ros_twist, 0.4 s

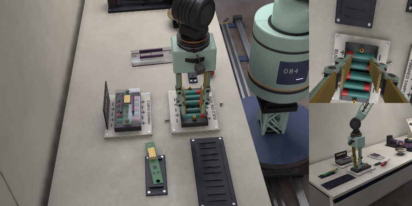R 495 -453 61, 0 0 -100, 0 -100 0, 46. Camera 1418 -556 933, -74 -1 -68, 4 100 -6

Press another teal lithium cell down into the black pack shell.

twist: {linear: {x: -0.046, y: 0.000, z: 0.052}, angular: {x: -0.01, y: 0.00, z: 0.00}}
gripper: {position: 0.035}
